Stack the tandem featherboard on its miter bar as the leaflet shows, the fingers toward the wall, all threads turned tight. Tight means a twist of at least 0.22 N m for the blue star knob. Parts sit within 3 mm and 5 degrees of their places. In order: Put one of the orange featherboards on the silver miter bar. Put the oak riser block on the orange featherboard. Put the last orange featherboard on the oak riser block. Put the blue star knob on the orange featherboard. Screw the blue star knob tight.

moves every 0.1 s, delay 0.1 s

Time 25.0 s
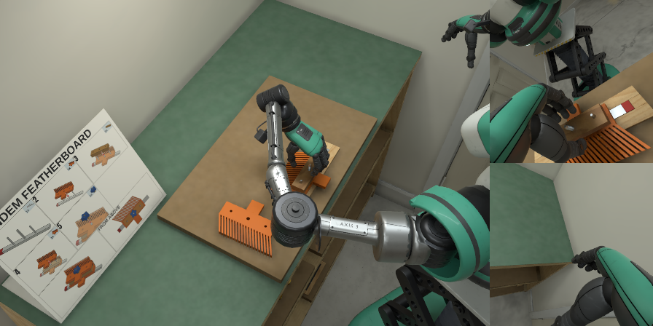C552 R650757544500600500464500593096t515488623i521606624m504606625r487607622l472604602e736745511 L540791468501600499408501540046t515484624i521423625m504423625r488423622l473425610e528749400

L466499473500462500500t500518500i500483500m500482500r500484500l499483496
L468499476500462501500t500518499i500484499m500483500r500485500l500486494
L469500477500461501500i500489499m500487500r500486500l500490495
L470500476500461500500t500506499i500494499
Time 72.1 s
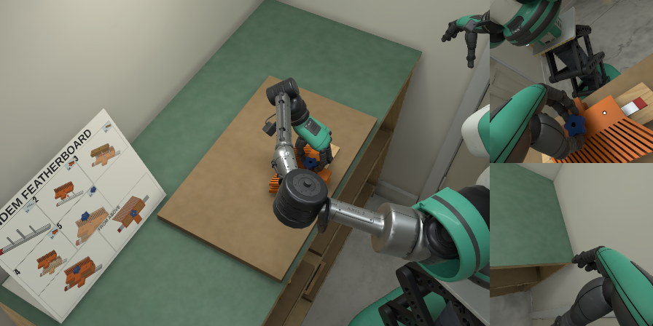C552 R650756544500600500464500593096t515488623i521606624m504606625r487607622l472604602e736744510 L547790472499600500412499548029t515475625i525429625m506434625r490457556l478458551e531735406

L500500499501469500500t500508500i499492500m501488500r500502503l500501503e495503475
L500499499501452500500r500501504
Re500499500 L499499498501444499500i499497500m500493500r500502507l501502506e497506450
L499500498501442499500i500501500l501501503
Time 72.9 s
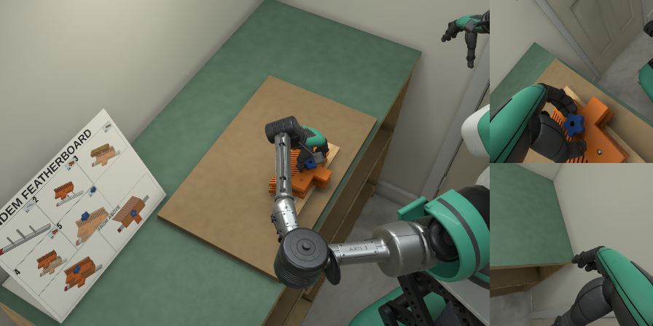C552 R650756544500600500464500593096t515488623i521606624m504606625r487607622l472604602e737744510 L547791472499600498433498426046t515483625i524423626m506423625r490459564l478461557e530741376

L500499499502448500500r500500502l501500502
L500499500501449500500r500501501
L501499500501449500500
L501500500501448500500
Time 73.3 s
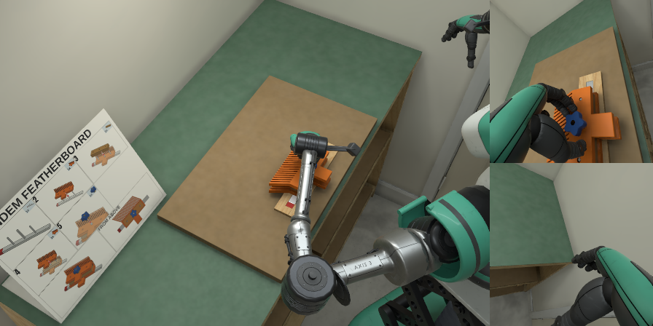C552 R650756543500600500464500593096t515488623i521606624m504606625r487607622l472604602e737744510 L547791472501600499501499400046t515483625i524423626m506423625r490460566l479461559e533747365

L500500500501447501500e495485520
L500499501500445501500
L500499501500443501500e492467550
L501500501500443500500
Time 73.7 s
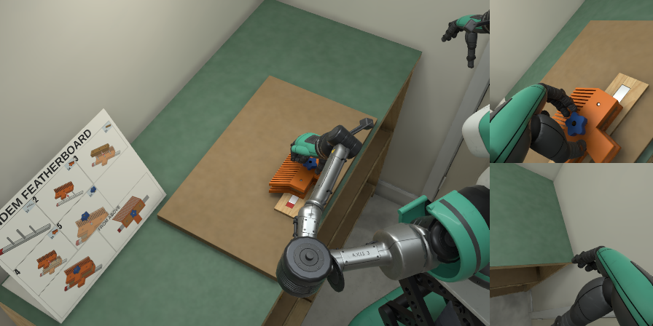C552 R650756543500600500464500593096t515488623i521606624m504606625r487607622l472604602e737744510 L547791472502600500571499429045t515483625i524423626m506423625r490460566l479461559e531742372

L501499501500443501500e501467561
L501500500499443500500e507470561
L501499500499451501500
L501499499499472501500
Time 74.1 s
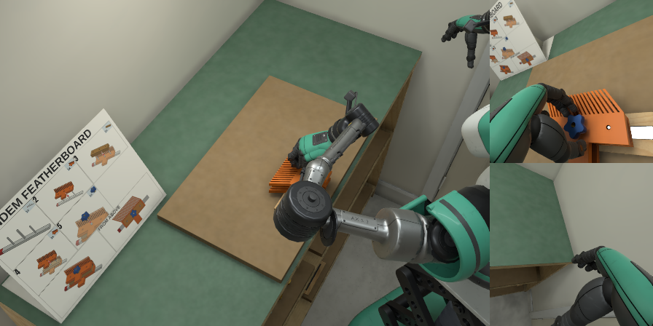C552 R650756544500600500464500593096t515488623i521606624m504606625r487607622l472604602e736744510 L547791472501600502600499503045t515483625i524423626m506423625r490460566l479461559e531729395

hold
L500500499499499500500
hold
hold
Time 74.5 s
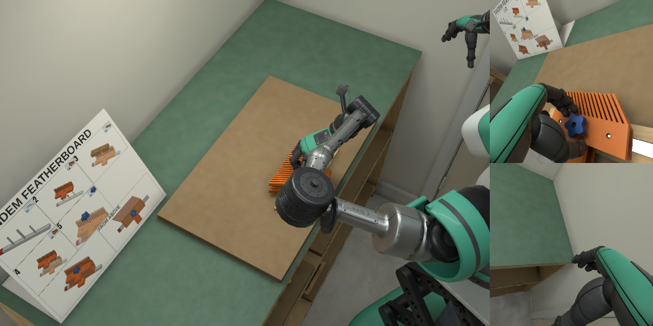C552 R650756543500600500464500593096t515488623i521606624m504606625r487607622l472604602e737744510 L547791472500600501598500519045t515483625i524423626m506423625r490460566l479461559e532727402

L500499500500503500500t500495500i500505500m500505500
L500499500500506500500t500494500
L500500499500506500500i500506500m500505500
L500500499500504500500t500495500i500506500m500505500
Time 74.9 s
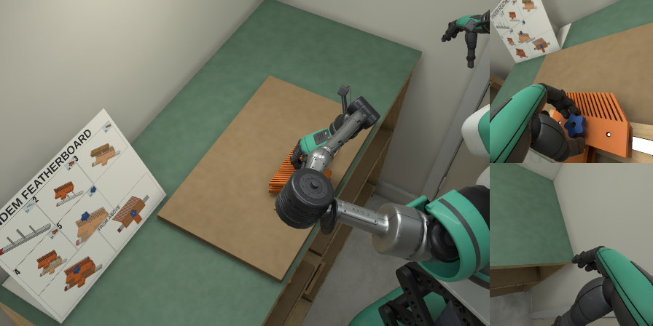C552 R650756544500600500464500593096t515488623i521606624m504606625r487607622l472604602e737744510 L547791472500600501599500513037t515479625i524427626m506427625r490460566l479461559e532727401

L500500500500502500500t500495500i500506500m500505500
L500499500500502500500t500495500i500501500m500505500
L500500500500502500500t500499500m500505500
L500500500500503500500m500505500
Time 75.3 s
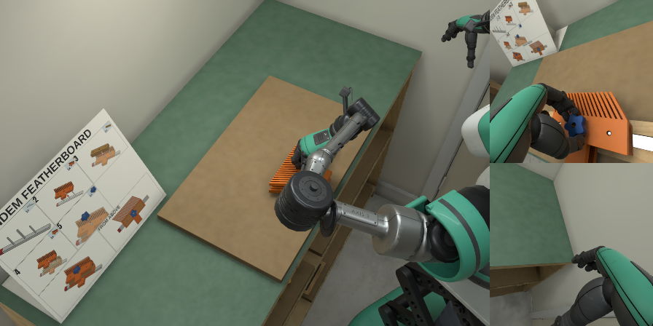C552 R650756544500600500464500593096t515488623i521606624m504606625r487607622l472604602e737744510 L547791472500600500600500510029t515475625i524430626m506433625r490460566l479461559e532728400

L500500500500503500500m500505500
L500499500500503500500m501506500
L500500500500508500500m501506499
L500500500500516500500m500507499
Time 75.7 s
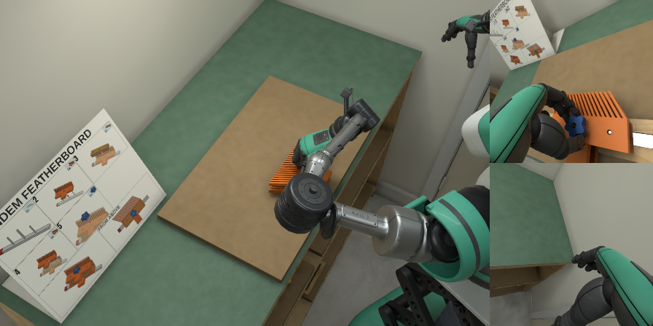C552 R650756544500600500464500593096t515488623i521606624m504606625r487607622l472604602e737744510 L547791472500600500600500505028t515476625i524430626m506437627r490460566l479461559e532728399

L500500500500530500500m500508499e497508471
L500500500500543500500t500497500i500502500m500503499
L500500499500550500500t500486497i499507499m500507497r500500499l500500499
L500500499500550501500t501475493i498511497m499511494r500500497l500500497
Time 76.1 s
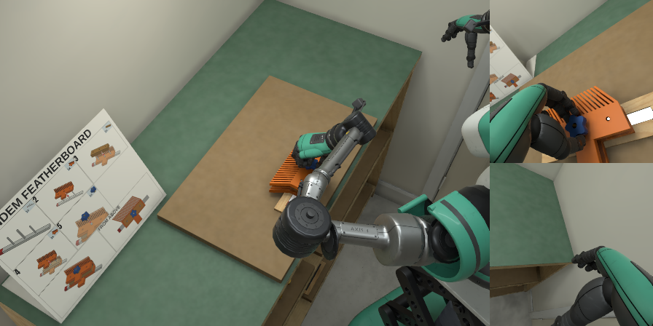C552 R650756544500600500464500593096t515488623i521606624m504606625r487607622l472604602e737744510 L547791472501600500591499458027t516477625i524430626m507439627r490460566l479461559e530732388

L500500499500542501500t501469489i498515496m499516492
L500500499500534500500i498515495r500500497l501500497
L500500499500530500500t499471490i498516496m499517492r500500497l501499498
L500500499500529500500t497472490l501499498
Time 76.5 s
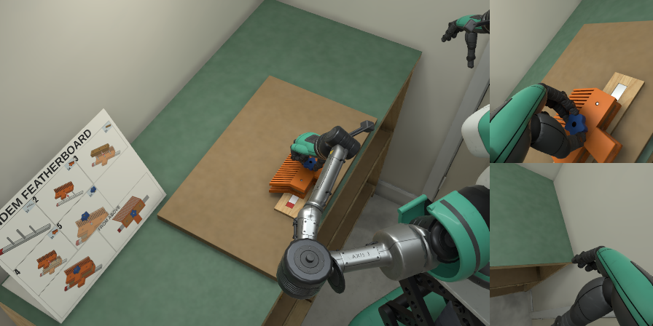C552 R650756544500600500464500593096t515488623i521606624m504606625r487607622l472604602e737744510 L547791472500600499553499415022t519473624i524432625m506439626r490460562l479461556e531742371

L500500499500529500500i498515496r500500497l500500498
L500500499500530499500
L500500499500530499500t495473490r500499497l500500498
L500500499499529500500
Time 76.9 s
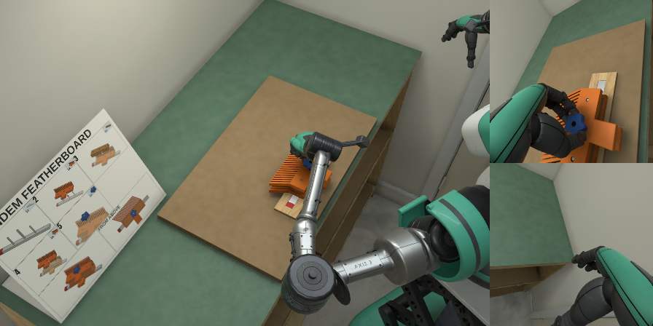C552 R650756544500600500464500593096t515488623i521606624m504606625r487607622l472604602e737744510 L547791472500600500514500401021t521472624i524433625m505439626r490460559l479460554e533747365

L501500500499529500500t492474490m501516492l500499498
L501500500500529499500r500499498
L501499500500522499500
L501500499500515500500t490474490r499499499l500499499
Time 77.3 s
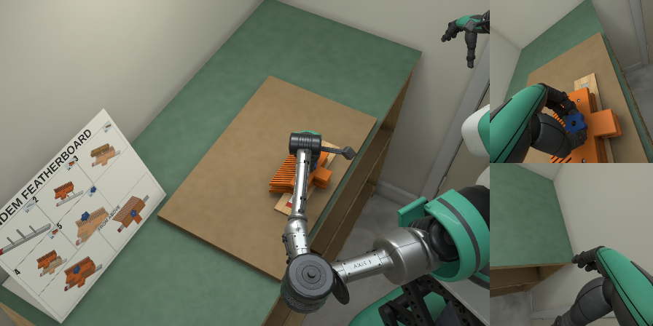C552 R650756544500600500464500593096t515488623i521606624m504606625r487607622l472604602e737744510 L547791472500600500474500403020t521471624i524434625m505440626r490459557l478459552e533747365

L501500499500512500500e498495505
Re499503501 L501499499499511500500t488473490r499498499
L502500499499511500500e498494506
L502500500500510500500
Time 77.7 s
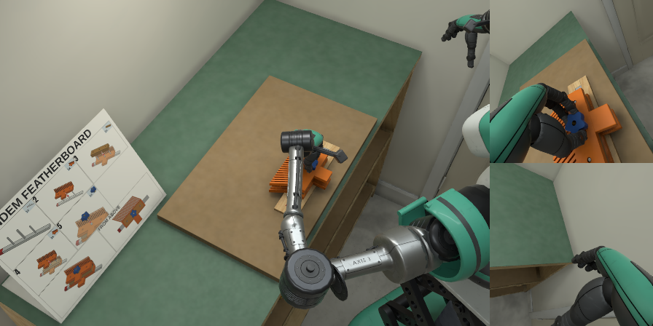C552 R650757544500600500464500593096t515488623i521606624m504606625r487607622l472604602e737744510 L547791472500600500460500408020t521472624i524433625m505440626r490458556l478458551e532745367

L502499499500509500500t487473489i498513496
L502500499500507500500
R501499500 L501499500500498500500t485473489
hold
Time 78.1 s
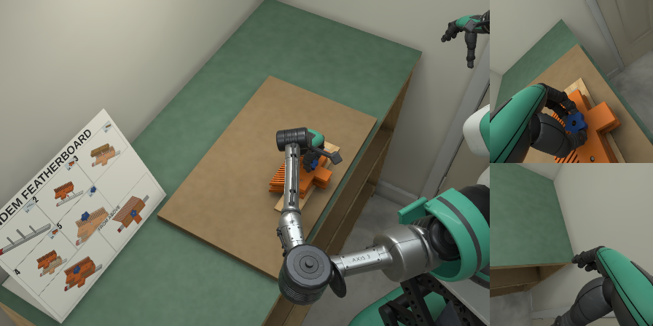C552 R650757544500600500464500593096t515488623i521606624m504606625r487607622l472604602e737744510 L547791472500600500452500412020t521472624i524434625m505440626r489457556l478458551e532744369

L501499499
hold
hold
L501498500500507500500
L501498501500513500500
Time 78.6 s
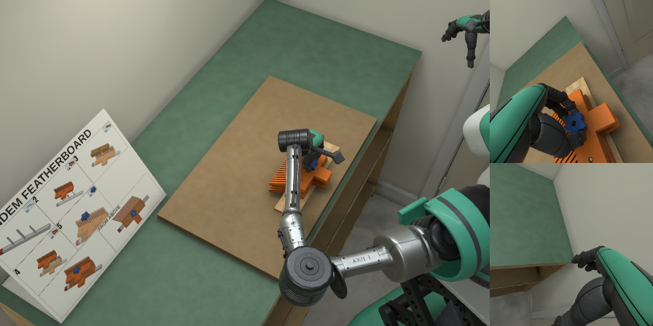C552 R650756544500600500464500593096t515488623i521606624m504606625r487607622l472604602e737744510 L547791472500600500456500410021t520472624i525434625m505439626r489457556l478458551e532745368

L501498501500515500500
L501498501500513500500
L501498500500508500500
hold
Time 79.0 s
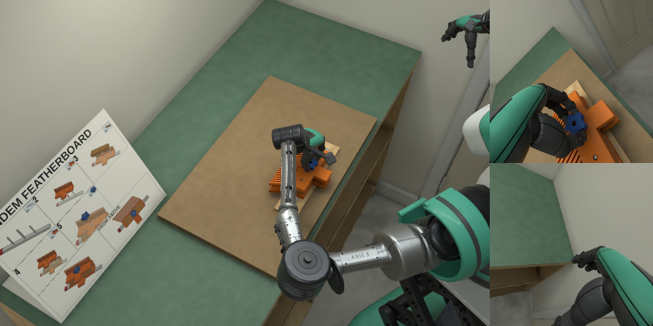C552 R650756544500600500464500593096t515488623i521606624m504606625r487607622l472604602e737744510 L546791473500600500442500419021t520472625i525434625m505440626r489457556l478458551e531744371

hold
Lt494479493i498509497m501513494
L501497500t496493498i499503499m501504498
Lt500501500i500499500m500499500
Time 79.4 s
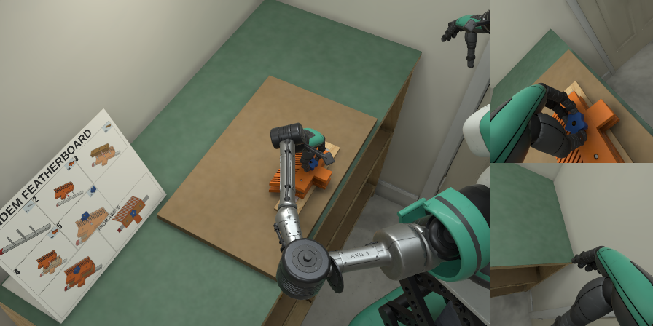C552 R650756544500600500464500593096t515488623i521606624m504606625r487607622l472604602e737744510 L546791473500600500440500420021t521472624i525433625m505440626r489457556l478458551e531743372

L501495500t499501500i500499500
L502488499t498502500i500499500m500498500
L502479499t498502500i500498500m500497500
L503468496t497505500i499496500m500493500r500501501l500501501
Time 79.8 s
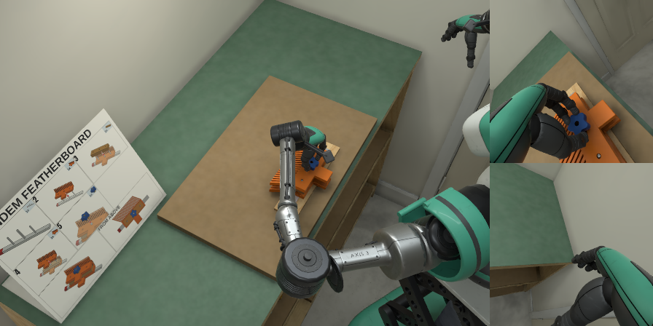C552 R650756544500600500464500593096t515488623i521606624m504606625r487607622l472604602e737744510 L547788473500600500439500420026t522475625i525431626m504437626r489457556l478458551e531743372

L505460493t496509500i499490500m501485499r500501502
L507457489t496513500i499486500m501482499r500502506l501502505
L509459484t496516500i499483500m501482499r500501504l501501504
L513464478t498513500m501487500l501501506
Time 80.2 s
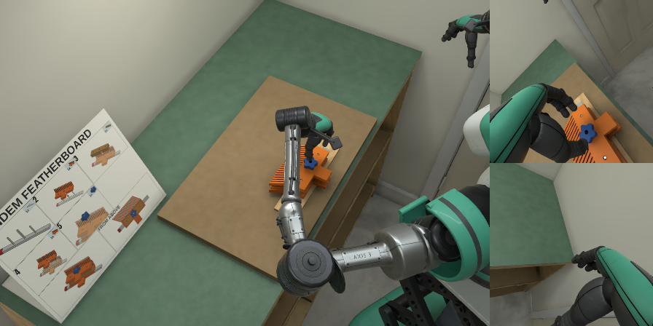C552 R650756544500600500464500593096t515488623i521606624m504606625r487607622l472604602e737744510 L549771469500600500439500421051t517486625i524419626m505421625r490459560l478460554e531741371

L516469474t498508500i500495500r501502503
L515478475r501502503l500501504
L511487480r500501503l500500502
L506494489
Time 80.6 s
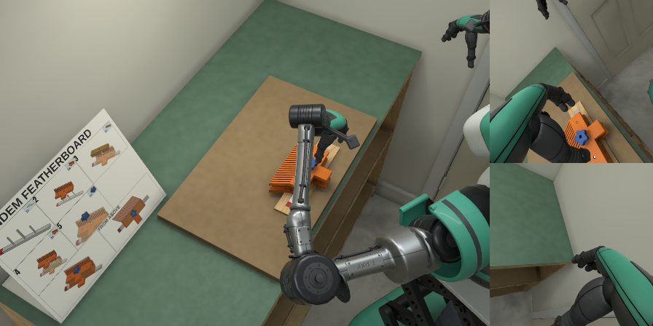C552 R650756544500600500464500593096t515488623i521606624m504606625r487607622l472604602e737744510 L555760459500600500439500421071t515496625i524410626m506411626r491461563l478461559e533742365

Lr500499501
L501500500r500499501
Lr500499502
hold
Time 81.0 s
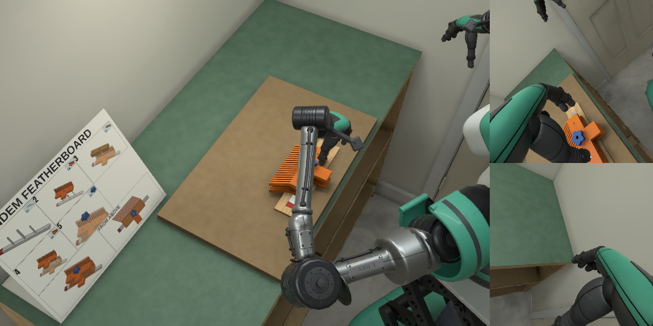C552 R650756544500600500464500593096t515488623i521606624m504606625r487607622l472604602e737744510 L556759458500600500439500421071t515496625i524410626m506411626r490460565l478461560e534743364

hold
hold
hold
hold
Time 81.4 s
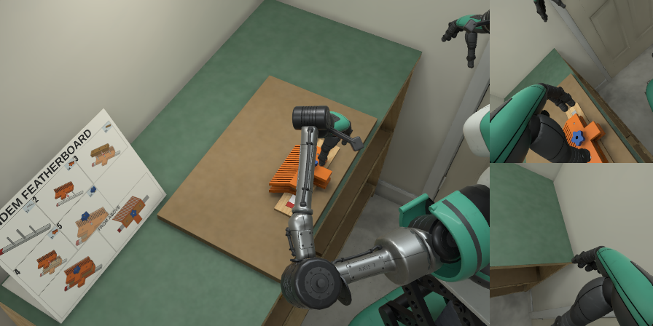C552 R650756544500600500464500593096t515488623i521606624m504606625r487607622l472604602e737744510 L556759458500600500439500421071t515496625i524410626m506411626r490460566l478461560e534743364

hold
hold
hold
hold
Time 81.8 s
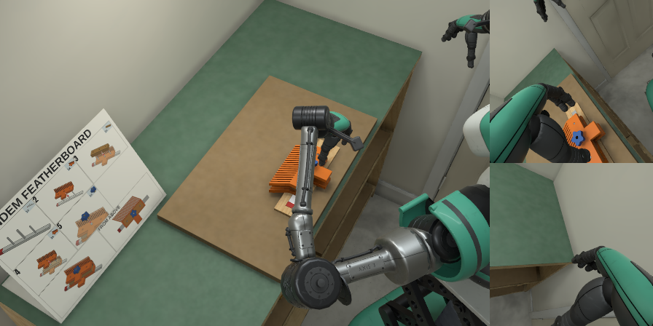C552 R650756544500600500464500593096t515488623i521606624m504606625r487607622l472604602e737744510 L556759458500600500439500421071t515496625i524410626m506411626r490460566l478461560e534743364

done
